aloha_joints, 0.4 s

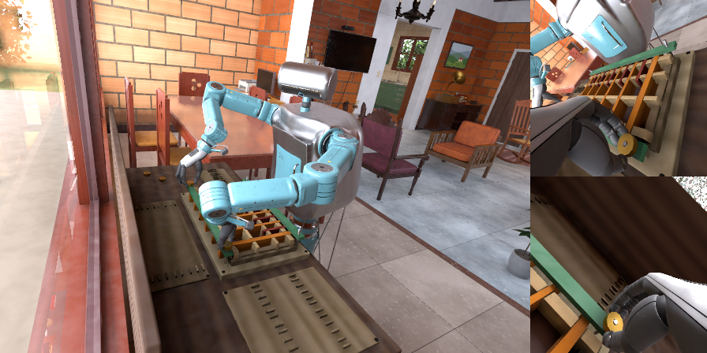R joints 119 26 -115 112 57 -64 93, 547 -72 69, 0 0 -100, 100 9 0, 25, tips 12 26 124, 24 65 125, 6 66 125. L joints 100 44 -91 52 125 -101 -113, 547 335 70, 0 -1 -100, 55 84 -1, 17, tips 5 -32 122, 25 -66 125, 7 -61 124. Torso joints 204. Base. Camera 815 962 586, -46 -79 -40, -88 45 13
[1.738, 0.762, -1.595, 0.905, 2.179, -1.762, -1.973, 0.18, 0.005, -0.032, 0.122, 0.025, -0.066, 0.125, 0.007, -0.061, 0.124, 2.073, 0.454, -2.014, 1.947, 0.993, -1.117, 1.618, 0.26, 0.012, 0.026, 0.124, 0.024, 0.065, 0.125, 0.006, 0.066, 0.125, 0.204, 0.000, 0.000, 0.000]

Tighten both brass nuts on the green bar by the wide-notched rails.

[1.739, 0.765, -1.594, 0.905, 2.179, -1.764, -1.970, 0.40, 0.012, -0.018, 0.124, 0.025, -0.075, 0.125, 0.007, -0.076, 0.125, 2.076, 0.453, -2.012, 1.951, 0.996, -1.124, 1.623, 0.42, 0.015, 0.018, 0.124, 0.024, 0.076, 0.125, 0.006, 0.074, 0.125, 0.204, 0.000, 0.000, 0.000]
